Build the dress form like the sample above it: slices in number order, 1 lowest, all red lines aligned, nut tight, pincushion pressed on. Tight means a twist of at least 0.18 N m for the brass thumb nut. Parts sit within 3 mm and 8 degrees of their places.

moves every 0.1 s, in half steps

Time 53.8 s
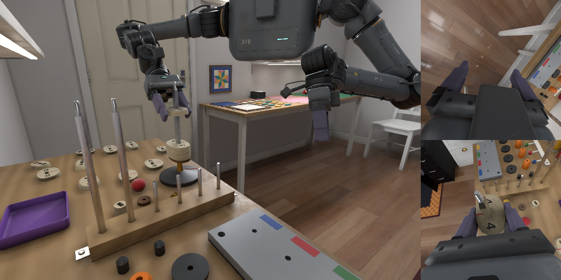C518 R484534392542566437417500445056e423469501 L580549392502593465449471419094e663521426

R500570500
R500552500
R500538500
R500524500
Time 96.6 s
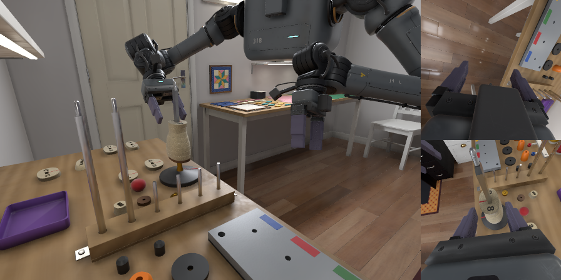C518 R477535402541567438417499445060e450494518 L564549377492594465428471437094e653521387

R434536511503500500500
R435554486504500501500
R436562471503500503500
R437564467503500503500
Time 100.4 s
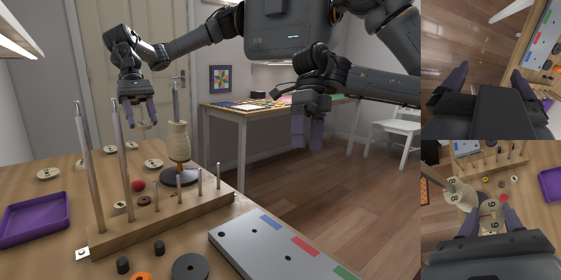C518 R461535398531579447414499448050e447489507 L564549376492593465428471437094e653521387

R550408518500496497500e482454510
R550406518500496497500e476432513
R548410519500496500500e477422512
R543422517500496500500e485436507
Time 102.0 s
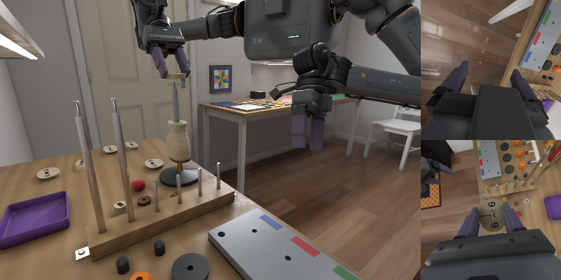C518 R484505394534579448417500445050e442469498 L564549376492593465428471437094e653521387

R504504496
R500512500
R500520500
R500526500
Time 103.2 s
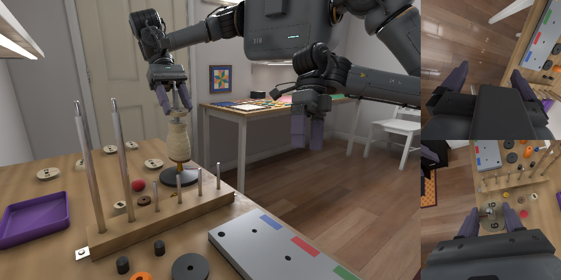C518 R485528393534578448417500445050e445480501 L564549376492593465428471437094e653521387

R500534500
R500518500
R499508499500500500516
hold
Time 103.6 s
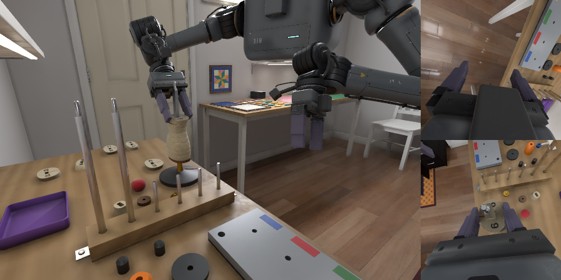C518 R485533393534578448417500445050e445482501 L564549376492593465428471437094e653521387

R500502500
hold
hold
hold
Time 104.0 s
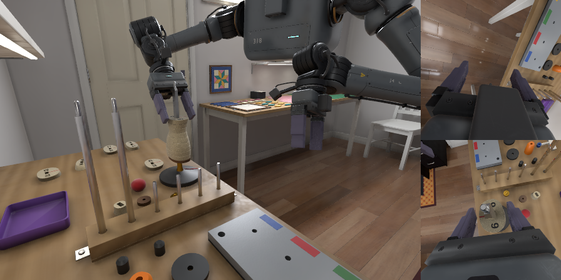C518 R485533393534579448417500445066e445482501 L564549376492593465428471437094e653521387

hold
hold
R480492531
R458490560500500500505
R448508567
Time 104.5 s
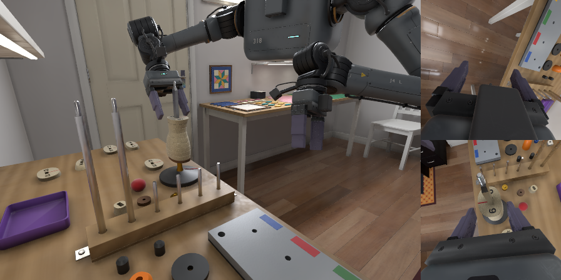C518 R479532401534579448416500445066e444481508 L564549376492593465428471437094e653521387

R448534556500502500500
R452562537
R454582524500504500500
R454588519
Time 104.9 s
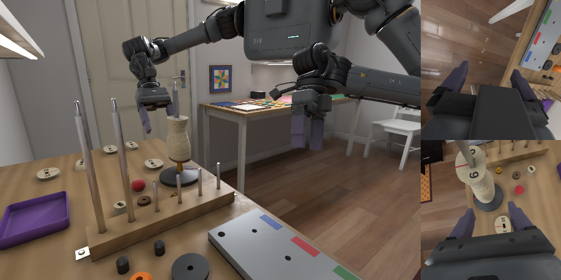C518 R469544409533578448415500447071e445482519 L564549376492593465428471437094e653521387

R454586519500504500500
R461578517500504500500
R470562513500504500500
R483536506
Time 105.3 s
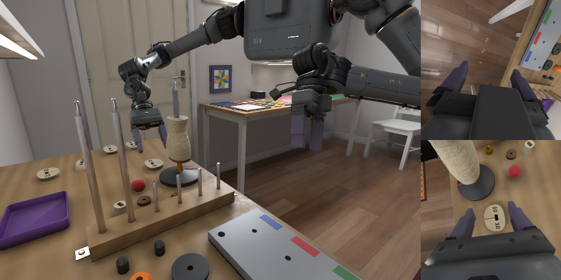C518 R460562413532579447414500449071e447487521 L564549376492593465428471437094e653521387

R494512503
hold
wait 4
R500498497
hold
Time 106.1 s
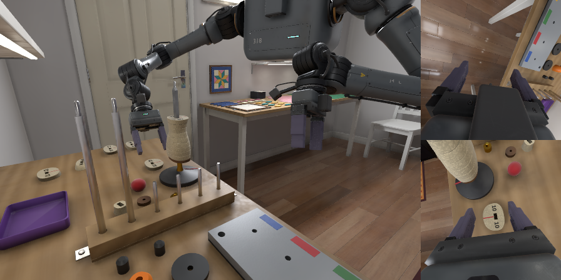C518 R460563413532579447414500449071e448488521 L564549376492593465428471437094e653521387

hold
hold
R500528500
R500554500
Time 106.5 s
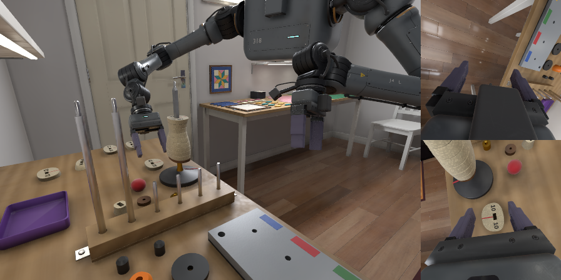C518 R460567413532579447414500449071e448488520 L564549376492593465428471437094e653521387

R501556501
R501542501501500501495
R499526501
R499514499500500500500
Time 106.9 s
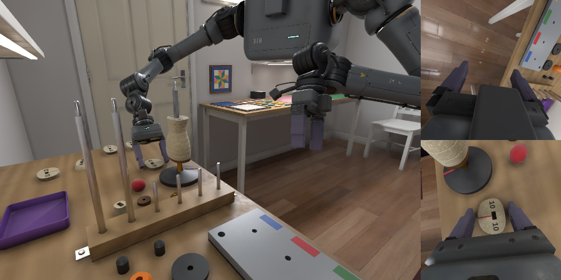C518 R460575413531579447414500449071e449492518 L564549376492593465428471437094e653521387

hold
R503502500500500500495
hold
R503502500500500500495
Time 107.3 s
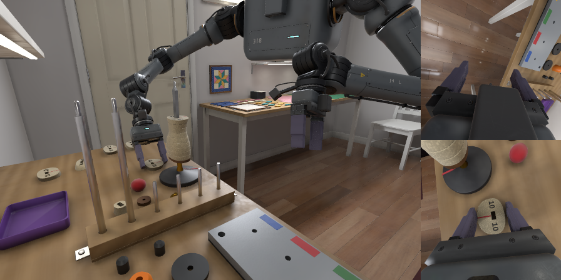C518 R460575413531579447414500449057e449492518 L564549376492593465428471437094e653521387

hold
R503502500500500500495
hold
hold
hold
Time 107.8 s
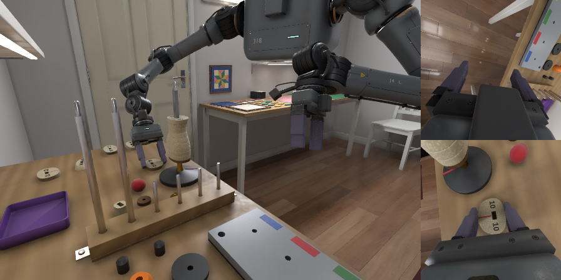C518 R460575413531579447414500449056e449492518 L564549376492593465428471437094e653521387

R503466500500500500495
R504428499
R506406497500498500500
R511402494
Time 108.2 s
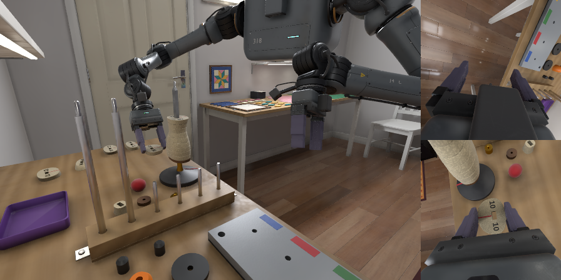C518 R461559412532579447414500448055e448487521 L564549376492593465428471437094e653521387

R515400493500496500500
R518402493e486458497
R520404491
R524404490501498499500
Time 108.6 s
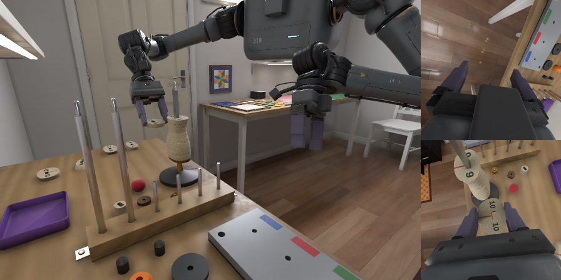C518 R465537410532579448415500447056e445479521 L564549376492593465428471437094e653521387

R530404487
R532406484500498500500
R535410484500498500500
R537412486
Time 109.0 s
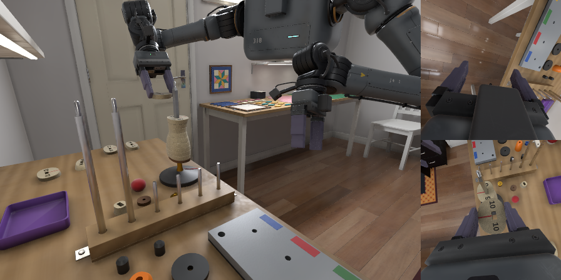C518 R473517407533579448416500446055e443473516 L564549376492593465428471437094e653521387

R531424486500498500500
R524442490
R514464494
R506484497
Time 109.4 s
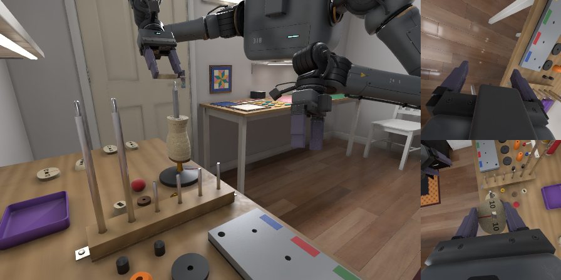C518 R477505405533579449416500446055e442468511 L564549376492593465428471437094e653521387

R504494499
hold
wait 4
R499502501
hold
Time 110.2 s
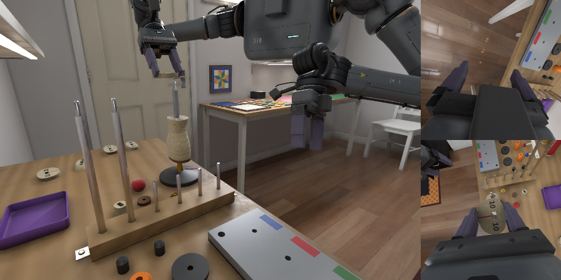C518 R477505405533579449416500446055e442468511 L564549376492593465428471437094e653521387

hold
hold
R521500470
R538502442
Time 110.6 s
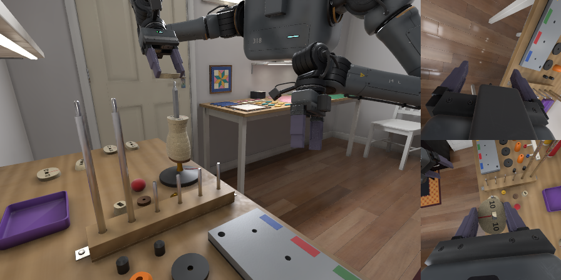C518 R480505401533579449416500445055e442468508 L564550377492594465428471437094e653521387

R539502440
R528500457
R513500481
R501504496
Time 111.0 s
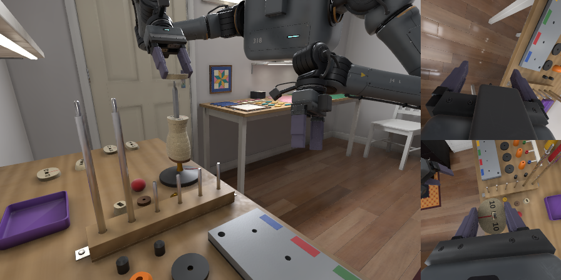C518 R485506393533579449416500446055e443469497 L564549376492593465428471437094e653521387

R500510500
R500516500
R500522500
R500528500
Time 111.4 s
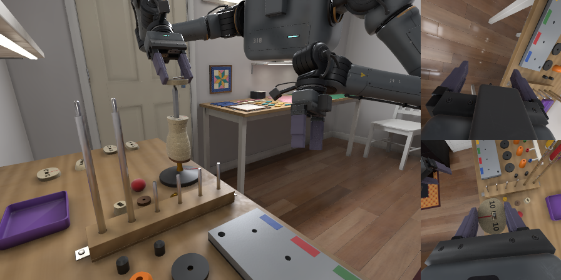C518 R485510393533579449416500445055e443471498 L564549376492593465428471437094e653521387

R500532500
R500534500
R500542500
R500550500
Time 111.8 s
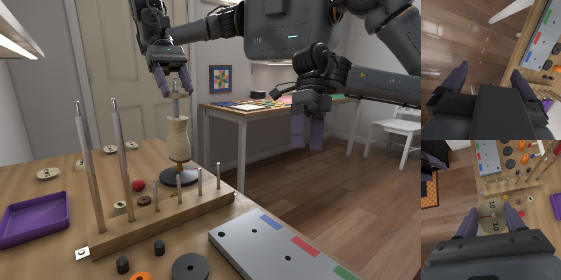C518 R485518393533579449416500446055e444475499 L564549376492593465428471437094e653521387

R501554501
R500550500
R499542501
R500530500
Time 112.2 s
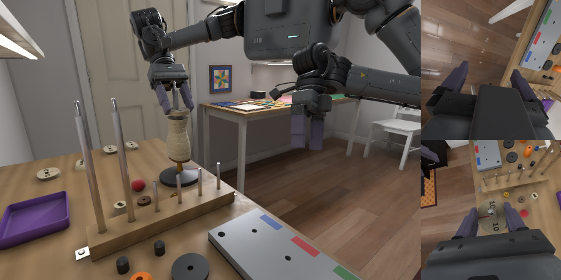C518 R485529393533579449416500446055e445480500 L564549376492593465428471437094e653521387

R500518500
R500508500500500500516
hold
hold
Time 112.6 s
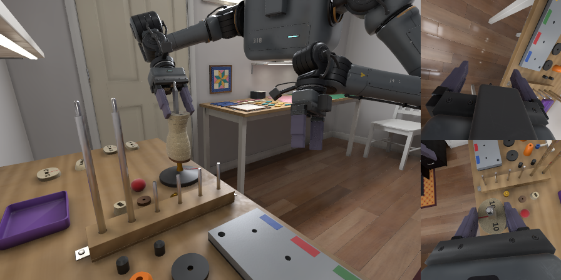C518 R485530393533579449416500446064e445481500 L564549376492593465428471437094e653521387

hold
R500500500
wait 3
R479494530
R457488558500500500521
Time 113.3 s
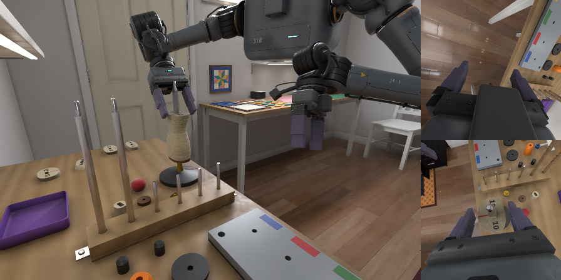C518 R485530394534579449416500445071e445480503 L564549376492593465428471437094e653521387

R437490564509508503500
R424496552517518508500
R414504525524528513500
R407514509534536514500e491458458
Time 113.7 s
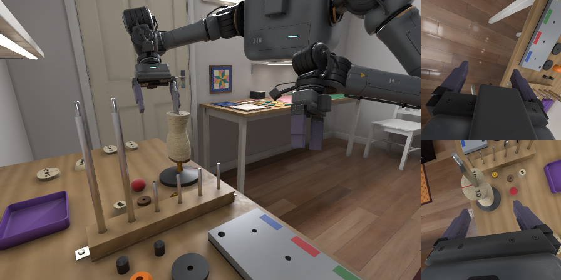C518 R467529407523586454410501457092e443475511 L564549377492593465428471437094e653521387

R405518502538544512500e491440438
R404518498537548511500e495430431
R404522495534554508500e502434424
R404524492533560504500e512442419
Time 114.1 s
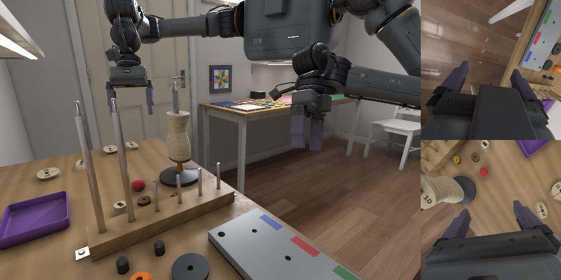C518 R446534407503597475400501492092e442461496 L564549376492593465428471437094e653521387

R404530484523566500500e516460423
R406538475508570500500e516492440
R412546473492568506500e508522472
R416550468480564511500
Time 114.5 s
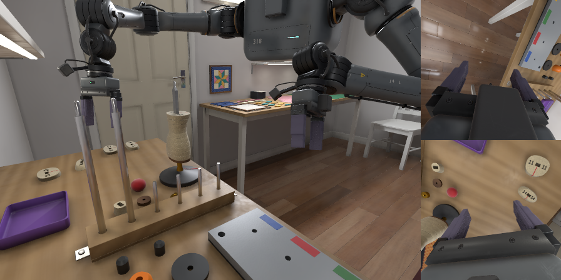C518 R428540403495599485407501537092e445458484 L564549376492593465428471437094e653521386

R415556473472552517500
R412554475469538523500
R407550484471528524500
R404546490473522524500
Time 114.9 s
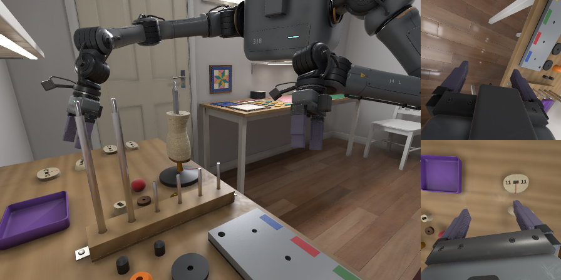C518 R406553397472591469427500569092e445468487 L564549377492593465428471437094e653521387

R404544495478516523500
R405540499483510520500
R415534501487506516500
R432526501489504511500
